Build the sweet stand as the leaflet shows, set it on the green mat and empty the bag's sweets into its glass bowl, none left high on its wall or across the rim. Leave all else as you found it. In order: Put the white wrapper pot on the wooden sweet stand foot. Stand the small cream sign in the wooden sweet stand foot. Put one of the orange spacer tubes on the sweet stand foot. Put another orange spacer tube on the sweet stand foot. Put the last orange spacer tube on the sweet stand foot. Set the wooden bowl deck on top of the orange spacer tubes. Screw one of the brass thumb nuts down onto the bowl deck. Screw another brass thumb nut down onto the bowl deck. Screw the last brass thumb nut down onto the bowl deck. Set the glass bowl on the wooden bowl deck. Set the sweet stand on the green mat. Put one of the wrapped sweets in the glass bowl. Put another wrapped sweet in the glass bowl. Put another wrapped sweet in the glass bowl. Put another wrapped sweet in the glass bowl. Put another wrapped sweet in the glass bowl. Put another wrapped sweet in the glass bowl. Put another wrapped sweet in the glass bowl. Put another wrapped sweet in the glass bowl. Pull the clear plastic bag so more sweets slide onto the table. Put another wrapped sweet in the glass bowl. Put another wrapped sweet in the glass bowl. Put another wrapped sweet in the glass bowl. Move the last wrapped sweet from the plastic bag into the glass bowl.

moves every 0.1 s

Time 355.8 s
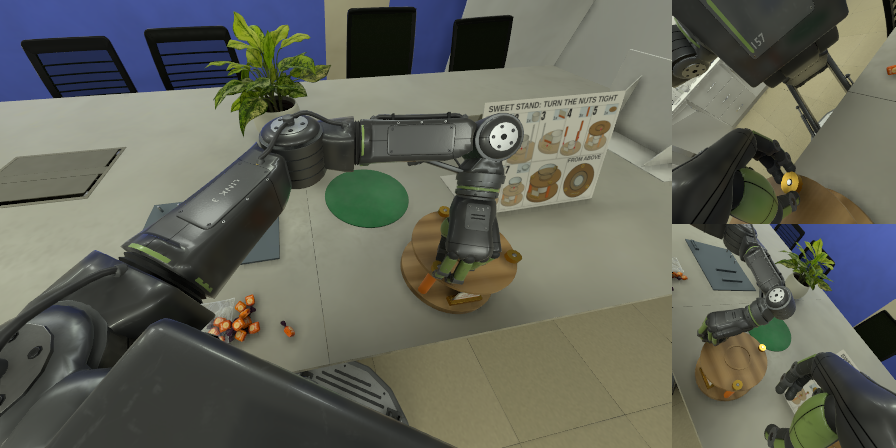C550 R607542300501600498436502577036t515521625i523572625m506573625r490540566l478539560e627531221 L548596307500600500520500598017t516469624i525435625m506439625r490460559l479460554e483551328 E520550

L498498499501517500500
L497498500500512500500e511496494
L497499500500505500500t499466484i495522492m500514493r499499499l500499498
hold
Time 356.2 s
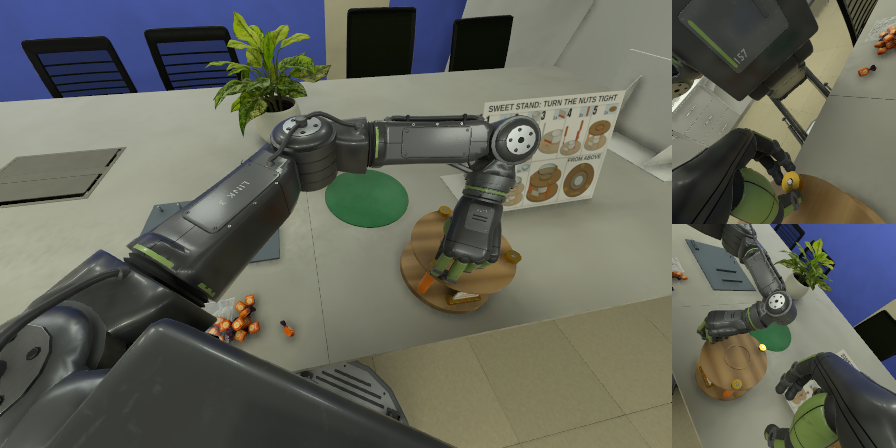C550 R607542300501600498436502577036t515521625i523572625m506573625r490540566l478539560e627531221 L547596307500600500536500593016t519469624i525435625m505440624r490459557l479459552e486550326 E520550

hold
L499499499500500500500t498466484r500498499
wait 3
Lt499470488i498521493m500512495
Lt498486496i499510498m500505498
Lt500501500i500499500m500499500
Lt500502500i499497500m500497500
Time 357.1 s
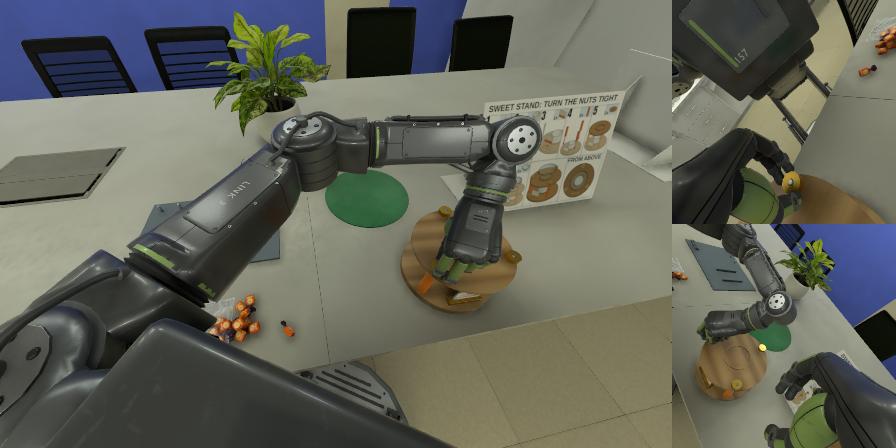C550 R607542300501600498436502577036t515521625i523572625m506573625r490540566l478539560e627531221 L548596307500600500535500594018t519470624i523434626m506440625r490457556l478458550e487550326 E520550

Lt500504500i499495500m500495500
Lt498509500i500491500m500489500r500501502l500501501
L498499500t497509499i501494499m500488500r500502506l501502505
Lt497505500i501499499m500493500r500502504l500502504
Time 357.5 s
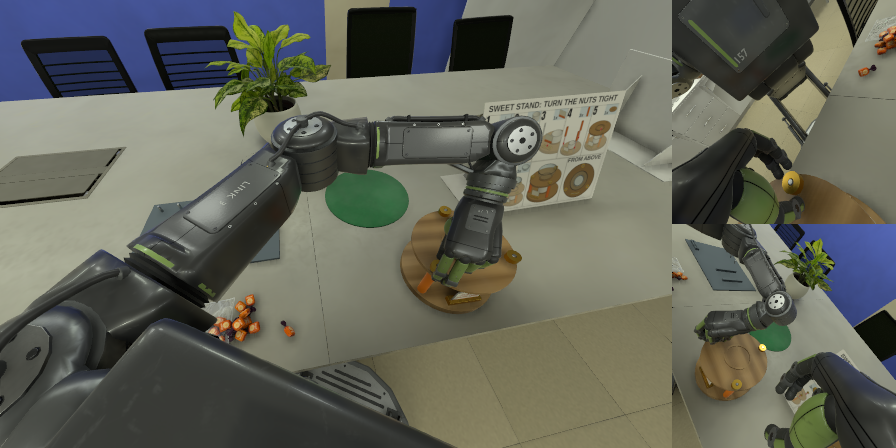C550 R607542300501600498436502577036t515521625i523572625m506573625r490540566l478539560e627531221 L547596307500600500536500593035t518478624i523426626m506429625r490458558l478459552e487550326 E520550

Lr500503504l501502506
L499499499500490500500r500502504l500501504
L499498499500477500500t499499500l500501504
L497497500500469500500l500500502e474499513
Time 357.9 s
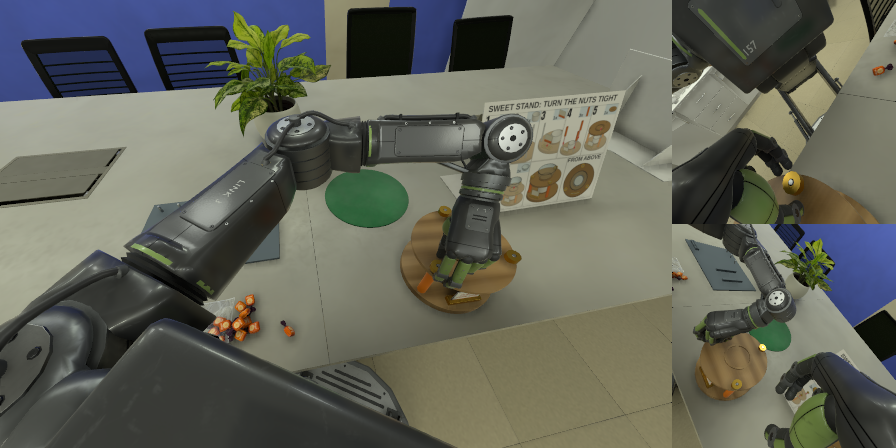C550 R607542300501600498436502577036t515521625i523572625m506573625r490540566l478539560e627531221 L547596307500600500520500598037t516479624i523428625m506427625r490461563l478461558e483551328 E520550

L497497500500468500500r500500502
L498498500500477500500l501500501
L499499499500490500500
Lr500499501
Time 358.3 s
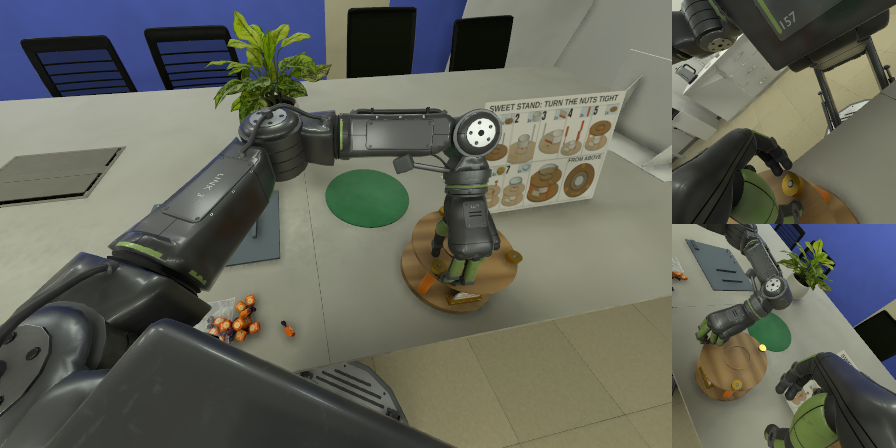C550 R607542300501600498436502577036t515521625i523572625m506573625r490540566l478539560e627531221 L547595307500600500487500599036t515479624i523428625m506427625r490461565l479461559e475550331 E520550

L499499499
hold
hold
hold
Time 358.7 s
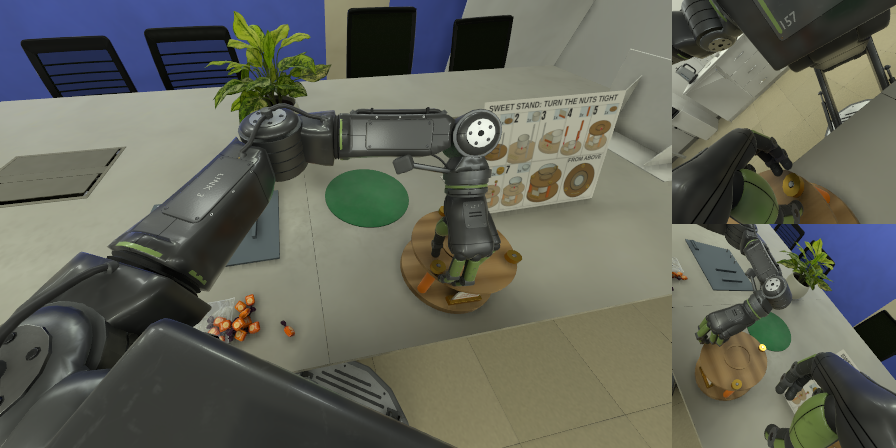C550 R607542300501600498436502577036t515521625i523572625m506573625r490540566l478539560e627531221 L547595307500600500487500599036t515479624i523428625m506427625r490460566l479461560e474550331 E520550

L498498500
hold
hold
hold
L497499500t500496500i500504500m500504500
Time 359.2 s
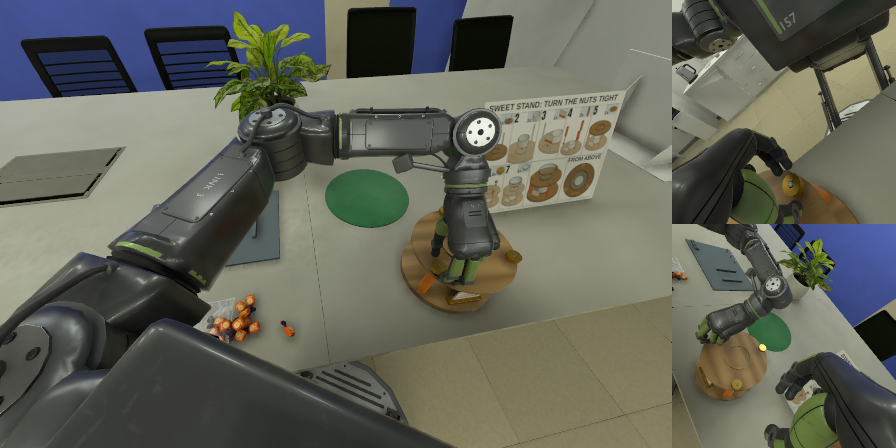C550 R607542300501600498436502577036t515521625i523572625m506573625r490540566l478539560e627531221 L547595307500600500488500599036t515479624i523428625m506427625r490460566l479461560e474550331 E520550

L495499501
Lt500496500
L498499500500501500500t500496500i500504500m500504500
L499499499500506500500
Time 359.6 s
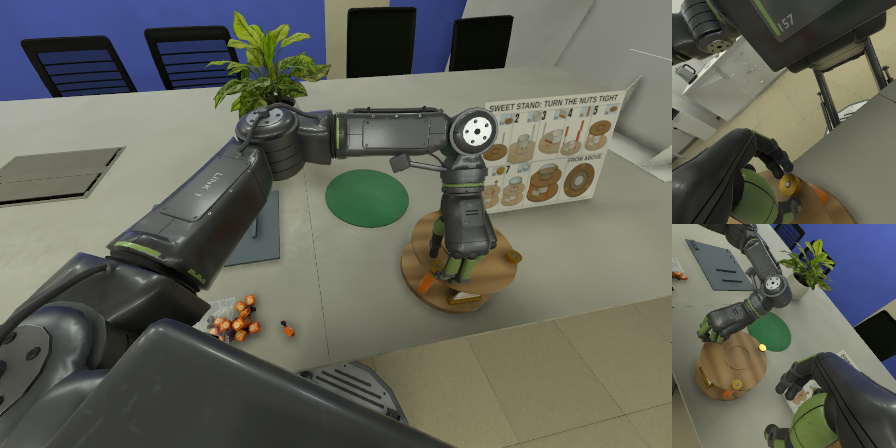C550 R607542300501600498436502577036t515521625i523572625m506573625r490540566l478539560e627531221 L546595307500600500488500599027t515474624i523432625m506432625r490460566l479461560e474550332 E520550

L499499499500512500500t500496500i500504500m500504500
L499499500500515499500t500496500i500504500m501499500e513499495
L499500500500514499500
L499500500500508500500t500501500i501500500m501500500
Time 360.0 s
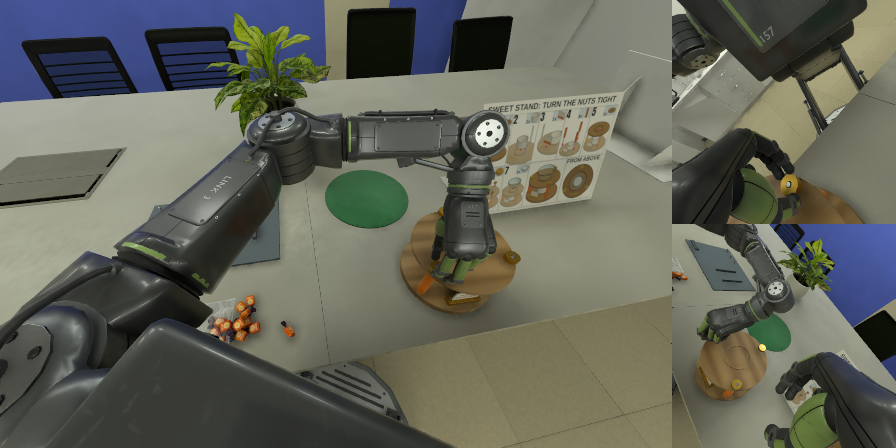C550 R607543300501600498436502577036t515521625i523572625m506573625r490540566l478539560e627531221 L546595307501600500505500600022t515471624i524434625m506433625r490460566l479461560e478551330 E520550

Lt501488496i499506498m500507498r500500499l500500499
L499499500500501500500t502474490i498513496m499514495r500500497l500500497
Lt502473489i498514495l501500497
Lt502477491i498513496r500500497
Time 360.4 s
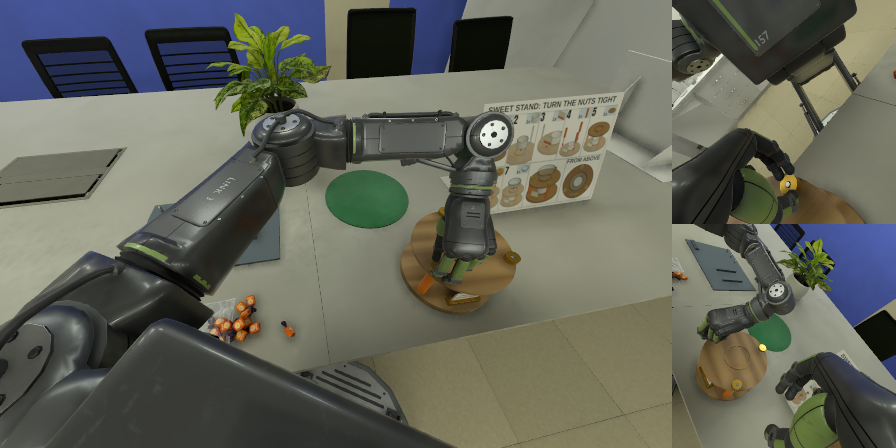C550 R607543300501600498436502577036t515521625i523572625m506573625r490540566l478539560e627532221 L546595307500600500510500599011t516463622i523437625m506436624r490460564l479461557e479551330 E520550

L499501499501501500500t501484494i499510497r500500497l501499497
L499502500501507500500t502483493
L499502500500515500500t502482493i499508498m500511496r500500497
L499502500500518500500t502481492i498509497l500500498
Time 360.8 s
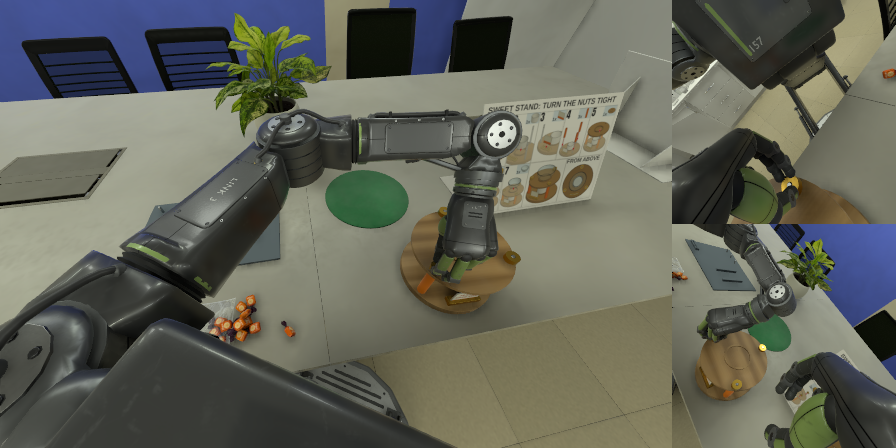C550 R608543300501600498436502577036t515521625i523572625m506573625r490540566l478539560e627532221 L546595307500600500521500598010t518463622i523440624m506437624r490460561l479460555e482551328 E520550

L498502500500517500500t501480491m500511495r500499498l500499498
L498503500500511500500t500479490i498510496m500511494
Lt499477489m500512494r499499499l500499499
hold
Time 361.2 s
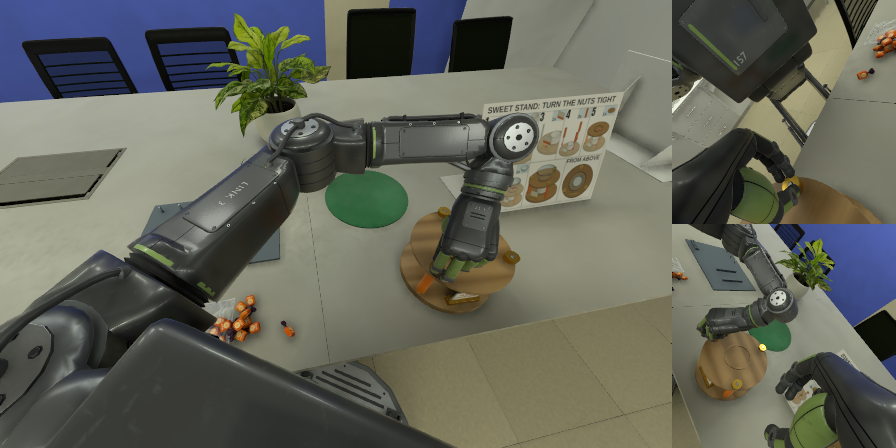C550 R607543300501600498436502577036t515521625i523572625m506573625r490540566l478539560e627532221 L546595307500600500536500593010t520463622i523439624m506437624r490459558l479459553e486551327 E520550

Lt499476489i499512496m500513494r499499499l500499499
L499499499500500500500t499475488
Lt500474487i498513495m499514493r500499498
Lt499473486r500499498l500500499
